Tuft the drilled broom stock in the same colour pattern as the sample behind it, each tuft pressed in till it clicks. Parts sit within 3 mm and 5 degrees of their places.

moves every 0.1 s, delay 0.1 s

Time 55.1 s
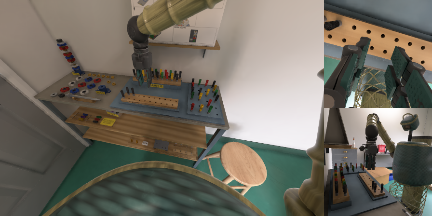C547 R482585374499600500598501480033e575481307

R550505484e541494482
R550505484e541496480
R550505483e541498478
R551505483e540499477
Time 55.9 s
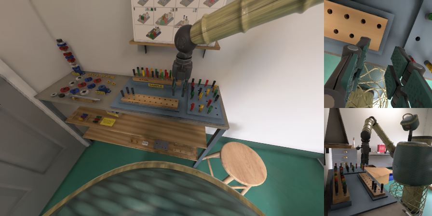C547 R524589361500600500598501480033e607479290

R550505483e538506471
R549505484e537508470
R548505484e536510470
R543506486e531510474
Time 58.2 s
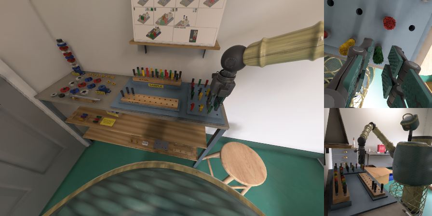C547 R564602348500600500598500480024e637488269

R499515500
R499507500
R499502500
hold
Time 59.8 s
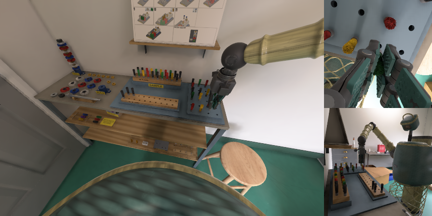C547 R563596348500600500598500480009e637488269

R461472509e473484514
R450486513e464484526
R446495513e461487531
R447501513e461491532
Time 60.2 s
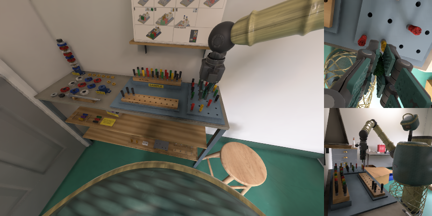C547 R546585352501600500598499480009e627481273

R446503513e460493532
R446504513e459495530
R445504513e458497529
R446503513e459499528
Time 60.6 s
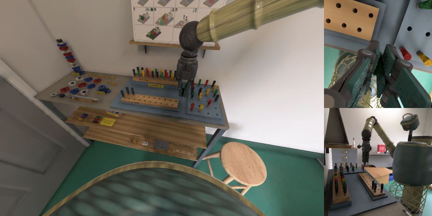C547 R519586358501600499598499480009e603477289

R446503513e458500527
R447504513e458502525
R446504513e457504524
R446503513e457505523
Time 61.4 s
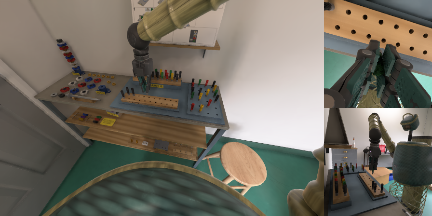C547 R475589369501600499598499480009e569480308

R448506514e456514517
R452509512e460515515
R460512510e466514512
R475512506e478511509
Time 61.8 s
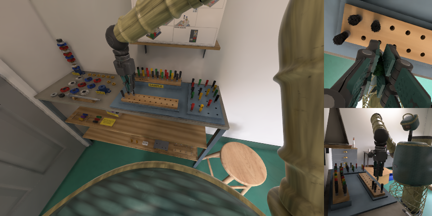C547 R453592374501600499598499480009e549486315

R487511503
R495508502
R498505501
hold
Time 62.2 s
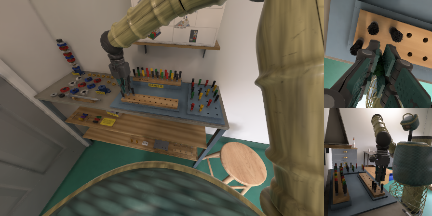C547 R448596375500600500598500480009e542490318

R500501500
hold
hold
R501508500
R501515499
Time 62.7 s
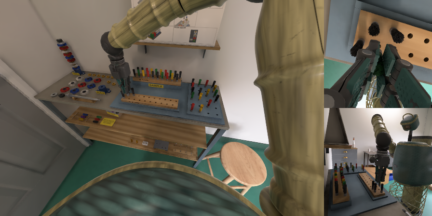C547 R448597375500600500598500480009e542490318

R500515500
R500511500
R500509500
R501509500
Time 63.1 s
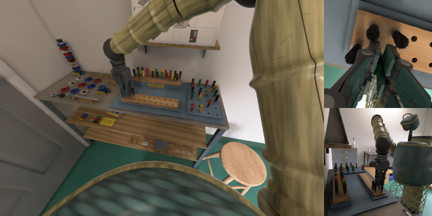C547 R448603375500600500598500480009e540492319

R500510500
R500512500e500506505
R500512500
R500514500
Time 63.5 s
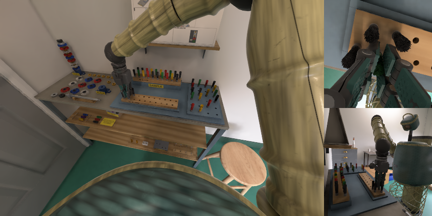C547 R448605376500600500598500480009e540493321

hold
hold
R500507500
R500501500500500500511
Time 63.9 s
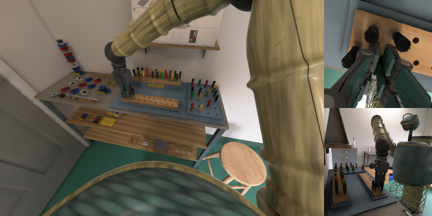C547 R448605376500600500598500480008e540493321

R500500500
hold
hold
hold
R500499500
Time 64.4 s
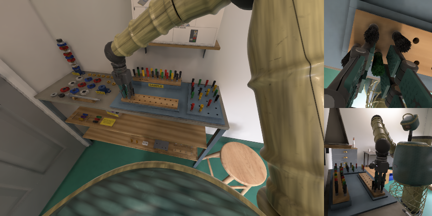C547 R448605375500600500598500480020e540493320

hold
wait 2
R500490500
R500479499
R502465498e510489491
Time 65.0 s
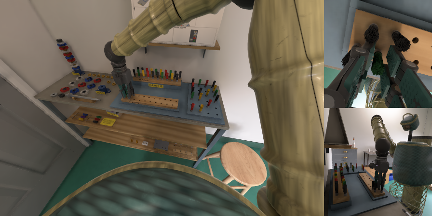C547 R448603375500600500598500480020e540492319

R508458497499500500514e516486489
R524463495e526482486
R540475491e537482484
R550489487e544485484
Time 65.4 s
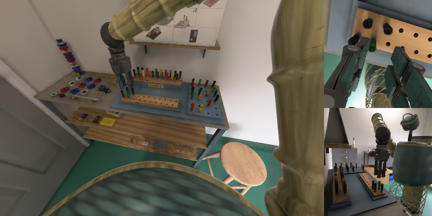C547 R455586373500600500598500480034e552483312

R552499487e545488485
R552504487500500499500e544491486
R552506487e543493485
R553506486e543494483
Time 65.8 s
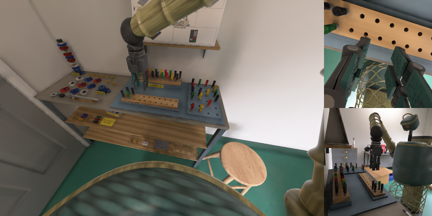C547 R475585369500600500598500480034e567480307

R553506486e542495483
R553506487e542497482
R551506487e541499481
R552506487e541500479
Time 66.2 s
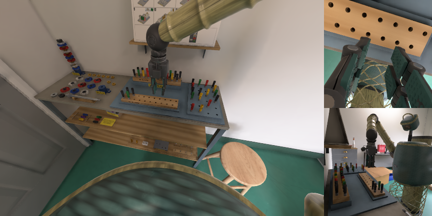C547 R498588363500600500598500480034e587478300

R552506487e541501478
R552507487e540503477
R551507488e539504477
R545507489e534505479
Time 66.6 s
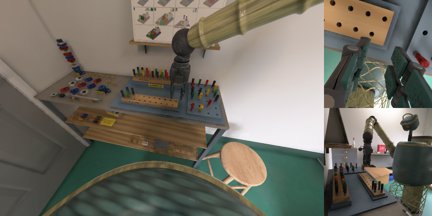C547 R521591357500600500598500480034e605478290

R539508490e529505482
R527507493
R516506496
R507505499
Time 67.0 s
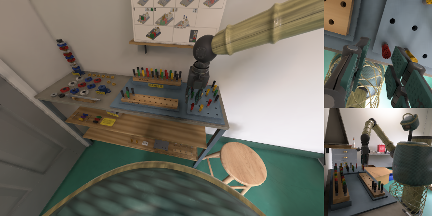C547 R538595353499600500598501480034e618481282

R503504500
hold
hold
hold
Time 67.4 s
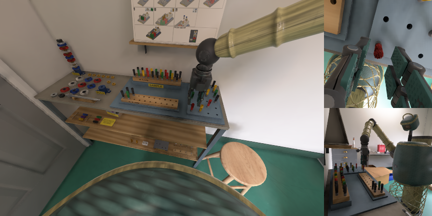C547 R540596352500600500598500480034e619481282

R500509500500500500491
R500519500
R500524500e499507512
R500523500e499508512
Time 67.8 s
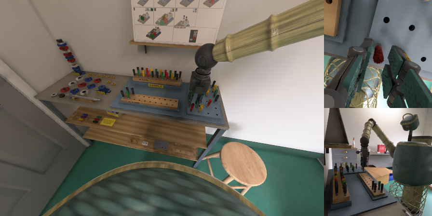C547 R541602352500600500598500480025e618482283

R500515500
R499507500
hold
hold
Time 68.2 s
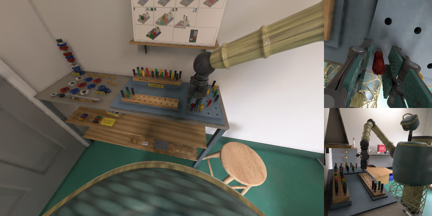C547 R540607352500600500598500480025e618484287

R500500500500500500475
hold
hold
hold
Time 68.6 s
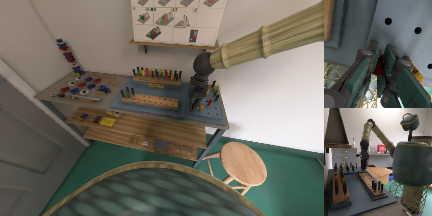C547 R540607352500600500598500480009e618484287

hold
hold
R500491500
R498482501
R489475504e496494495
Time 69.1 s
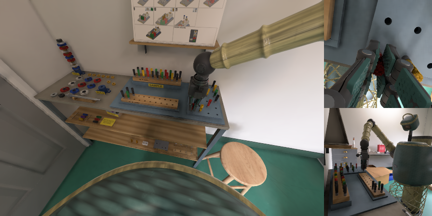C547 R541606352500600500598500480009e618483286

R477473508e488493502
R465481513e475493514
R456490517e466496523
R451496518e462499527
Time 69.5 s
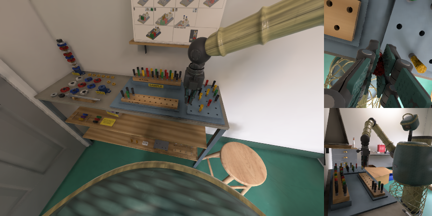C547 R531596356500600500598500480009e612480288

R452498518e462500526
R452499518e462501525
R452499518e462503524
R452499518e462505523
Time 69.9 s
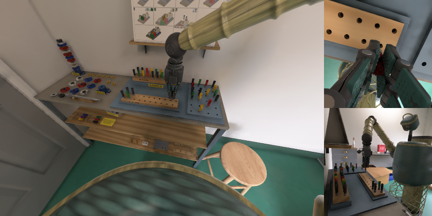C547 R510595364501600499598499480009e594480299

R452499518e462506522
R453500518e461507520
R452500518e461509519
R452500518e461511518
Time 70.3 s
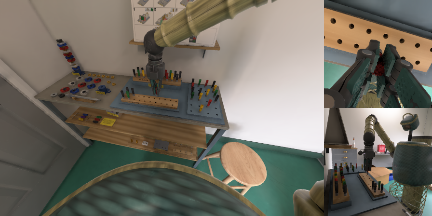C547 R489594371501600499598499480009e577483309

R453500518e461511517
R459502515e466511514
R468503512e473510511
R478503509
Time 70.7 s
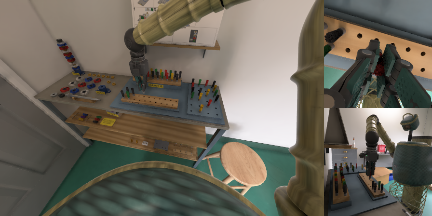C547 R469594379501600499598499480009e560488316

R486504506
R493504503
R497503501
hold
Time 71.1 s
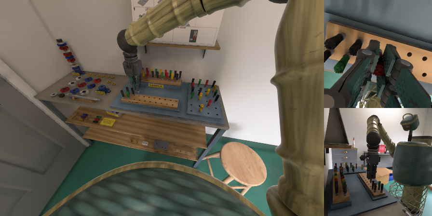C547 R462596382500600500598500480009e553490319

hold
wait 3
R501500499
hold
hold
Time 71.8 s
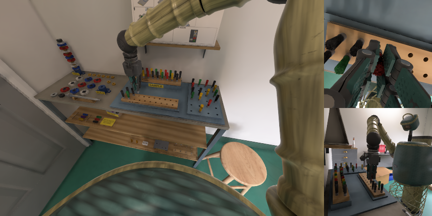C547 R462597381500600500598500480009e553490319

hold
R499508500
R499515500
R500515500
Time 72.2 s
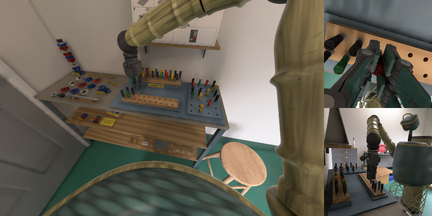C547 R462598382500600500598500480009e553491319

R500511500
R500508500e501505504
R500509500
R500511500
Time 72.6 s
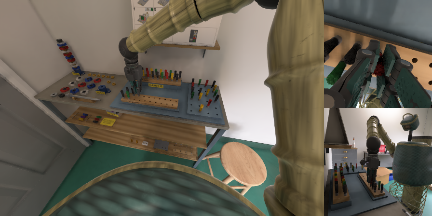C547 R462603382500600500598500480009e552493321

R500512500
R500513500
R500515500
hold
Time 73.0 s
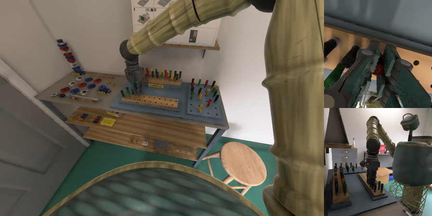C547 R462605382500600500598500480008e552494322

hold
R500507500
R500501499500500500512
R500500499
hold
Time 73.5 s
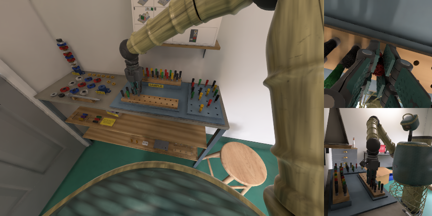C547 R462605381500600500598500480008e552493321

hold
hold
hold
R500499500
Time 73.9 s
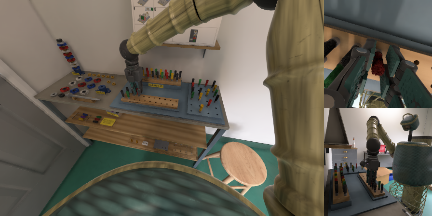C547 R462605381500600500598500480021e552493321

hold
hold
hold
R500491500e504499500
R500479500e506495496
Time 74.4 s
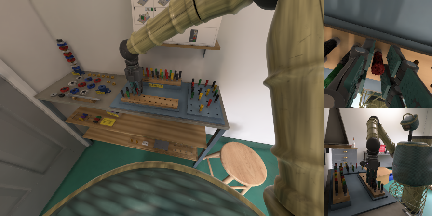C547 R462605381500600500598500480021e552493321

R503465499e508488490
R507457497500500500513e512484486
R522463492e524482482
R539476486e536483480
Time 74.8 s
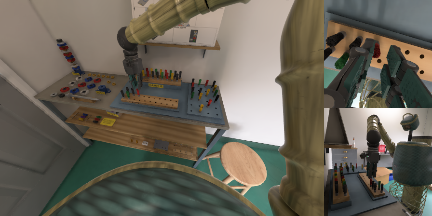C547 R464591381500600501598500480022e556488317

R549489483e543485480
R551498482e544489482
R550504482e543492482
R551506481e542494481
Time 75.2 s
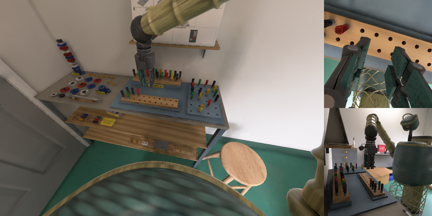C547 R483585374499600501598501480034e573482308

R552507481e541496480
R551506482e541497479
R551506482e541499478
R550506482e540500477
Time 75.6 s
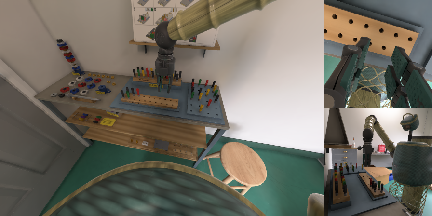C547 R505588366499600501598501480034e593479299

R551506482e540502475
R551506482e540503473
R551507482e539505473
R550507482e537506472
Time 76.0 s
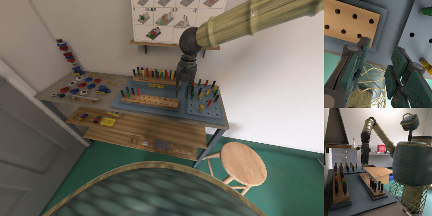C547 R528590358499600501598501480034e611480288

R545507484e533508475
R538507487e528508479
R527507491e518506486
R516507494e510504493
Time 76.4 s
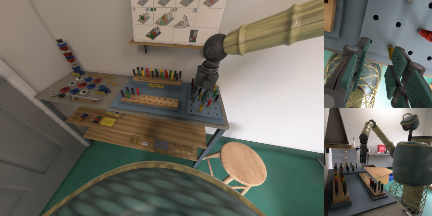C547 R547594352499600500598501480034e627483277

R507506498
R503504500
hold
R500500499
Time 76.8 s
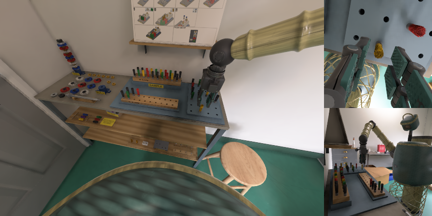C547 R552596350499600500598501480034e630485275

hold
hold
R500510501500500500491
R500520501
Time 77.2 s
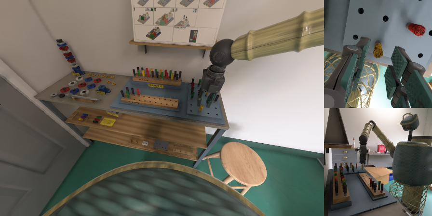C547 R552596350500600500598500480034e630485275

R500524501e498507513
R499521500e499507512
R499515500500500500500
R500507500
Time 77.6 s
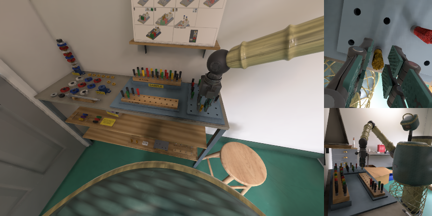C547 R552606350500600500598500480025e629487280

R500502500
hold
hold
R500499500500500500475
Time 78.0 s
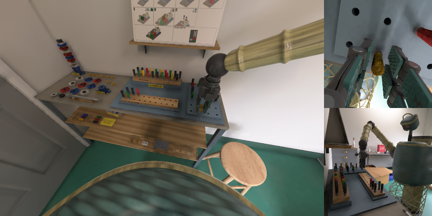C547 R552608350500600500598500480025e629487281

hold
hold
R499500500
hold
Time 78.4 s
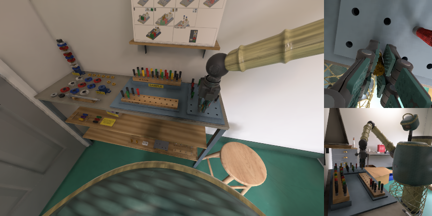C547 R552607350500600500598500480009e629487280

hold
R500500500
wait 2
R500491500
R498482500
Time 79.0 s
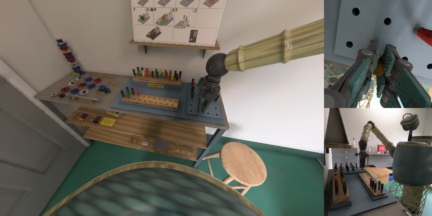C547 R552607350500600500598500480008e629487280

R487475502e493492496
R474473506e484490504
R461481510e472490516
R452490512e465491525
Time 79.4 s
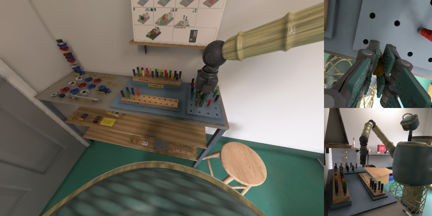C547 R545596352500600500598500480008e625484279

R448497513e461493529
R449499513e461496528
R449499513e460498526
R449499513e460499525
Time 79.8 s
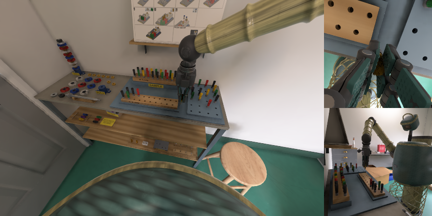C547 R522595357500600499598499480008e608480291

R449499512e460500524
R449499512e459501523
R449499513e459503522
R448500513e459505521
